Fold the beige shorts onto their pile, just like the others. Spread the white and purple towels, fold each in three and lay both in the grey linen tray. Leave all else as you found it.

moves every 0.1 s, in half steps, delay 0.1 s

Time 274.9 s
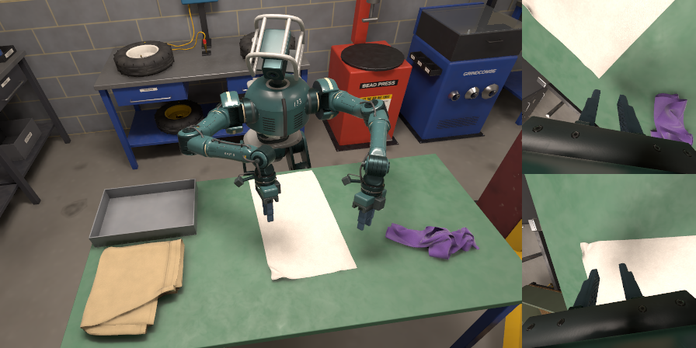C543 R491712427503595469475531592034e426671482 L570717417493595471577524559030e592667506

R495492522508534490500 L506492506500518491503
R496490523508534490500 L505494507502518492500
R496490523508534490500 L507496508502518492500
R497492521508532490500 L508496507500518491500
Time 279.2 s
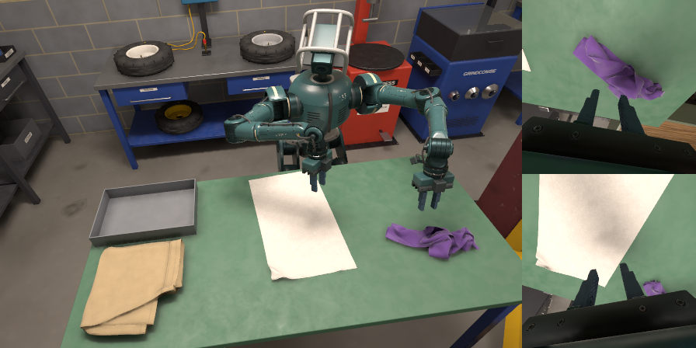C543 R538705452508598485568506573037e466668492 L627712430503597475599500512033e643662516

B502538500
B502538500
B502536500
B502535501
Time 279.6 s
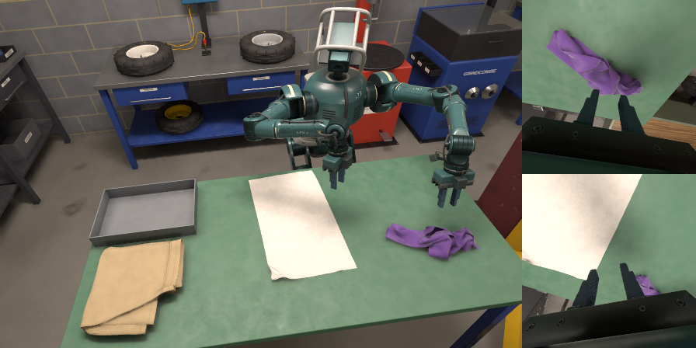C543 R555705454508598485568506573037e483668494 L644712432503597475599500512033e660662518

B502534501
B502532500
B502529500
B502527500
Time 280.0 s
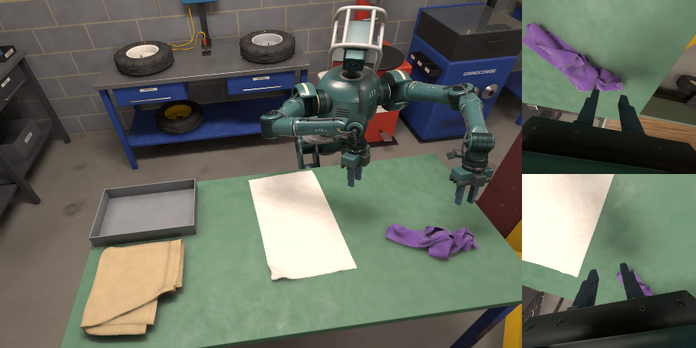C543 R570705456508599485568506573037e498668496 L658712434503597475599500512033e675662520

B501524500
B501522500
B501519500
B501516500
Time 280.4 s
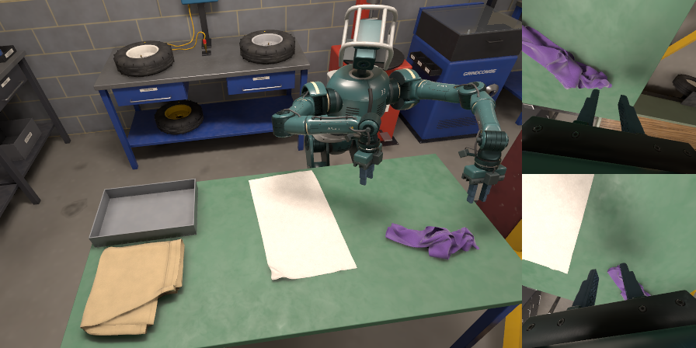C543 R580705457508598485568506573037e509668498 L669712436503597475599500512033e686662522

B501513501
B501510501
B500507500
hold
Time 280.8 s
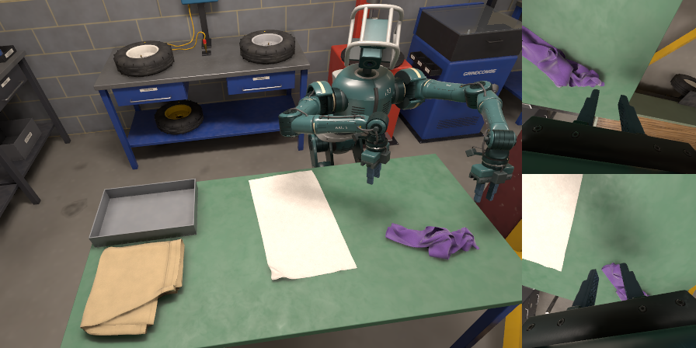C543 R586705458508599485568506573037e515668498 L674712436503597475599500513033e692662523

hold
hold
hold
hold
hold
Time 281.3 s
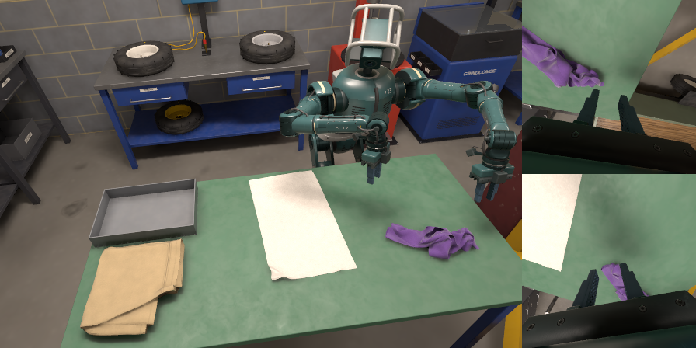C543 R586705458508598485568506573037e516668499 L674712437503597475599500513033e693662523

R503500499 L504500502 B500500499
R507500499500498500500 L507500504500498500500 B500500497
R510500499 L511500504 B500500495
R513500498500498500500 L515500506500498500500 B500500493
R514500499500496500500 L518500510500496500500 B500500492
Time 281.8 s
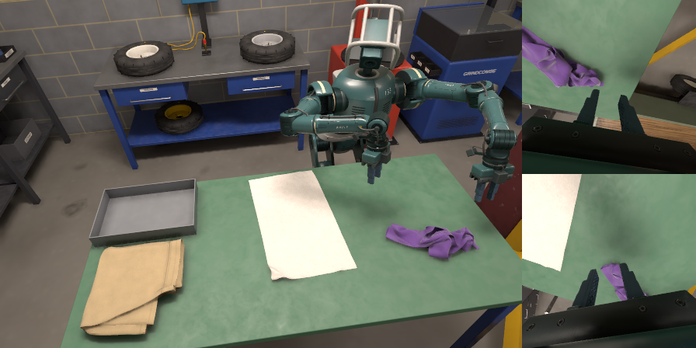C543 R586705458508599485568506573037e516668499 L674712437503597475599500513033e693662523

R519500499500496500500 L521500512500496500500 B500500490
R522500498500496500500 L525500512500496500500 B500500488
R524500497500494500500 L529500514500494500500 B500500487
R527500497500494500500 L532500516500494500500 B500500486
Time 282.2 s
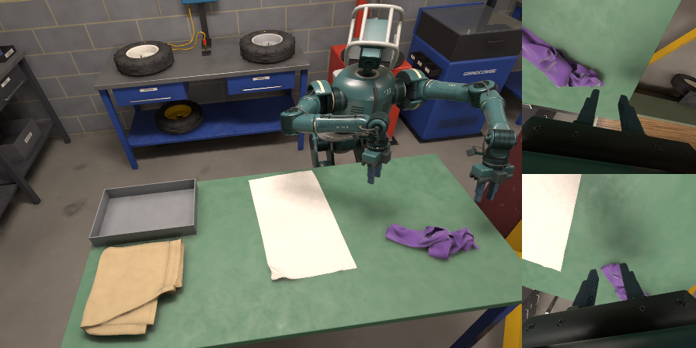C543 R586705458508599485568506573037e516668500 L674712437503597475599501513033e695662522

R531500497500494500500 L536500518500494500500 B500500484
R533500498500492500500 L536500518500492500500 B500500482
R534500496500492500500 L538498519500492500500 B500500481
R536500497500492500500 L543498521500492500500 B500500480
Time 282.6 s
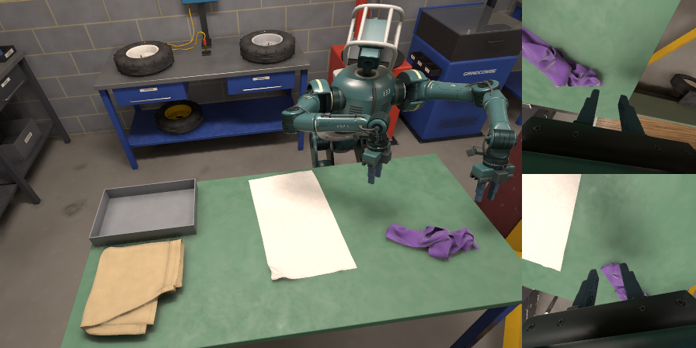C543 R586705458508599485567506574037e518668502 L675712437503597474599501513033e698661521

R539500496500492500500 L545500522500492500500 B500500480
R541500495500492500500 L547500523501492498500 B500500479
R541500495500490500500 L548500524501492498500 B500500478
R541500495498490499500e532492492 L548500524500490500500e533494527 B500500477
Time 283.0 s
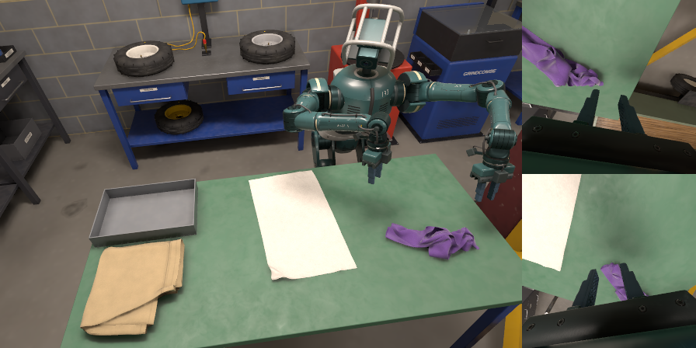C543 R587705458507599485567506574037e520668504 L675712437503597474599500513033e701661520

R543500496498490499500 L550500525500490500500e532494529 B500500476
R545500497500490500500 L550500525500490500500e533498527 B500500476
R545500497501492498500 L551500524502490501500 B500500476
R544500495500490500500 L553500525502490501500 B500500476
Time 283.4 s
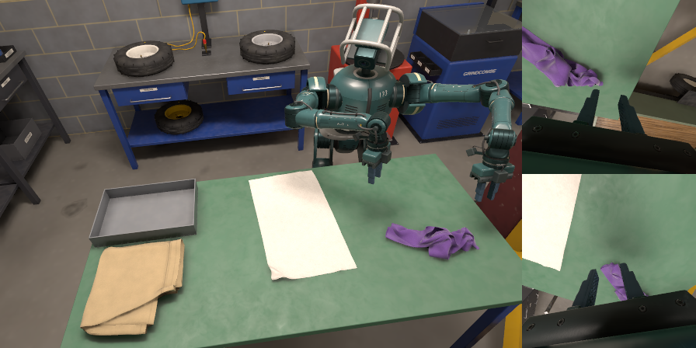C543 R586705458507599485567506574037e521667508 L675712437503597474599500513033e704660519

R544500495500490500500 L552500526500490500500 B500500476
R543500496500490500500 L550500525500490500500 B500500476
R543500496500490500500 L550500525500490500500 B500500476
R543500496500492500500 L548500524500492500500 B500500477
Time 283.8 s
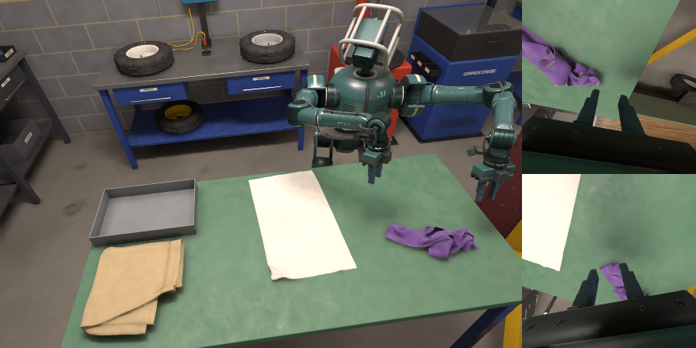C543 R587705458508599485567506574037e524667511 L675712437503597475599501513033e707661518

R543500496498492499500 L548498524500492500500 B500500478
R540500497498492499500 L547500523501490498500 B500500478
R537500495500492500500 L543500521501492498500 B500500479
R536502497500492500500 L541500520500492500500e526502528 B500500480
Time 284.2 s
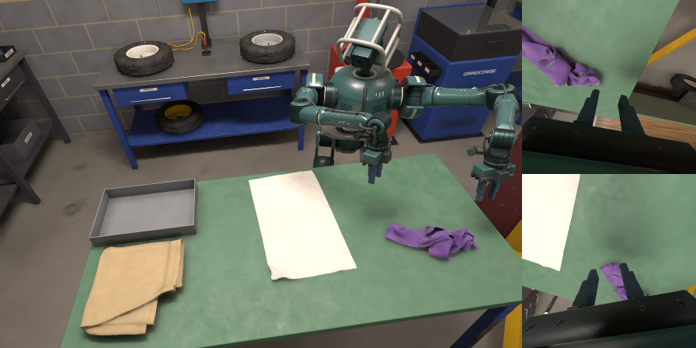C543 R587705458508598484568506573037e526667514 L675712437503597475599501513033e709663517

R535502499500492500500 L541500520500492500500 B500500481
R531500497500492500500 L538500519500492500500 B500500482
R530500496500494500500 L534500517500494500500 B500500484
R527500497500494500500e524494497 L532500516500494500500 B500500485
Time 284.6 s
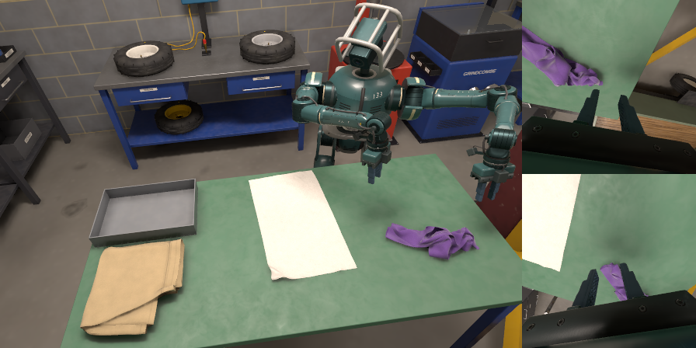C543 R586705458508599485567506574037e529667517 L675712437503597474599500513033e710664516

R524500497500494500500 L529500514500494500500 B500500487
R522500498 L525500512 B500500488
R520500497500496500500 L522500510500496500500 B500500490
R515500497 L518500508500496500500 B500500491
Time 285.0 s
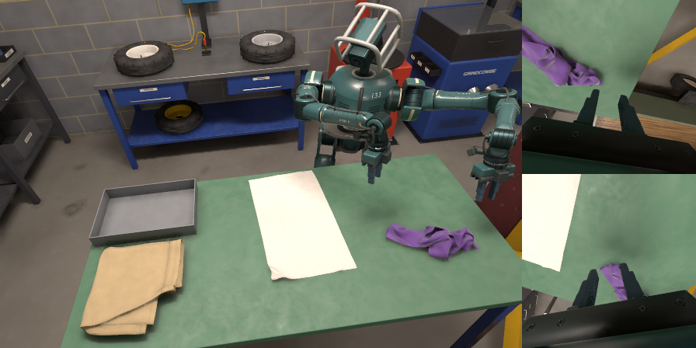C543 R586705458507599485568506573037e531667519 L675712437503597474599501513033e711666515

R512500500498498499500 L514500508 B500500493
R509500500498498499500 L511500506501498498500 B500500495
R505500498500498500500 B500500497
R503500499 L502500501
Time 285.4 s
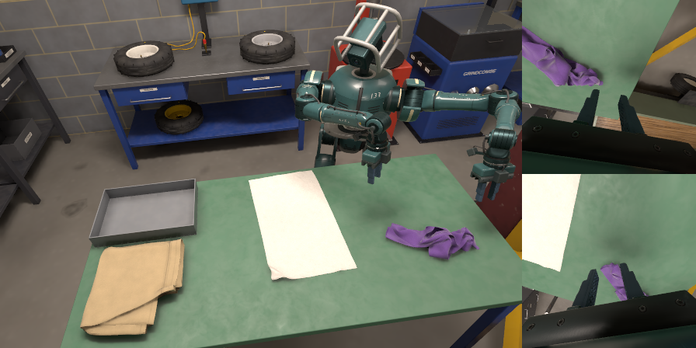C543 R586705458508598484568507573037e531667521 L675712437503597475599500513033e712668515

hold
hold
L500500500
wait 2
L500504496502494501503
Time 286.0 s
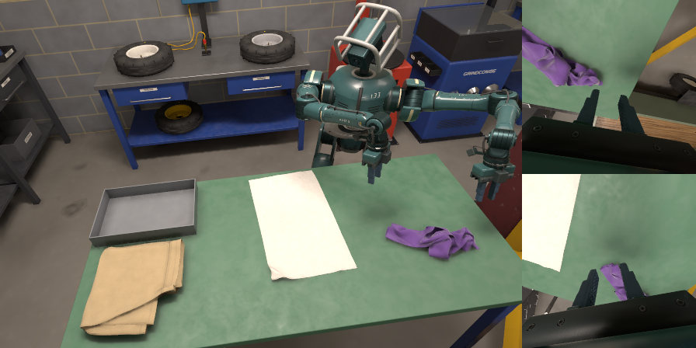C543 R586705458508599485567506574037e532667521 L675712437503597475599500513033e712668514

L499510490504486502500
L496514486503480504500
L496516486503478504500
L497516485505476503500
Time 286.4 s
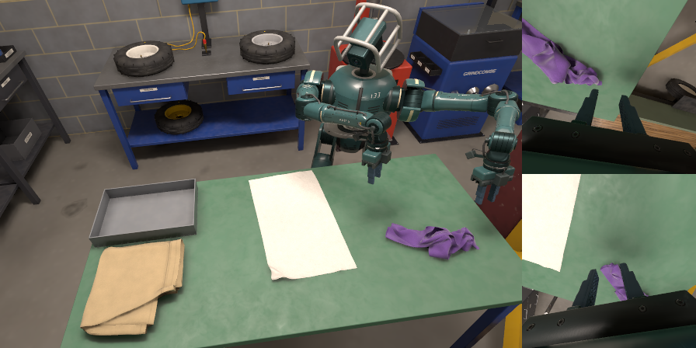C543 R586705458508599484567506574037e532667521 L674714435504597477598501522036e710667512

L498516483505476503500
L496520482504474505500
L496520482506470506503
L497520480506470506500
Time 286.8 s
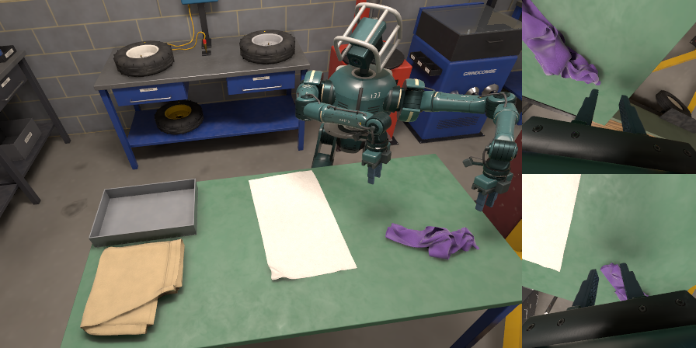C543 R586705458508598484567506574037e532667521 L674718432505598481592502540036e706667508

L495522479506470506500
L495522479506468506500
L495522479504468505500
L495522479504470505500
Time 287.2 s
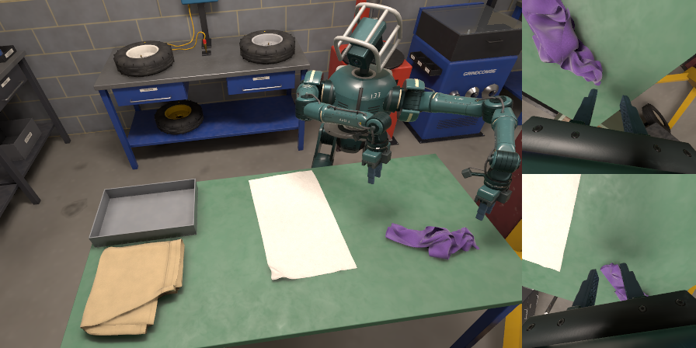C543 R586705458507598484567506574037e532667521 L673722428505599487581503558039e700667503

L495522479506470506500
L495522479506470506500
L495520479504470505503
L494518481505472503500
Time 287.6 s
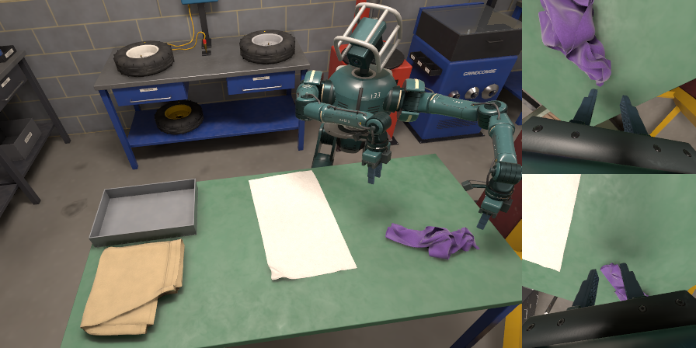C543 R586705458507598484567506574037e532667521 L672727422504600493563503578039e693669497

L495518484505474503500
L497518485504476505500
L499516486504478505500
L498514487504480502500
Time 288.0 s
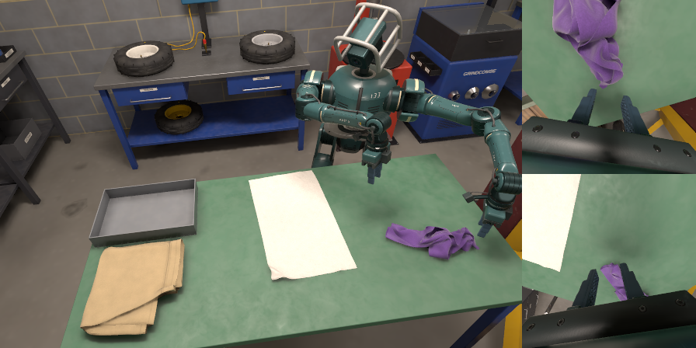C543 R586705458508598484567506574037e532667521 L671731419502600498546501589042e687672493

L497510489504484502500
L497506494
hold
hold
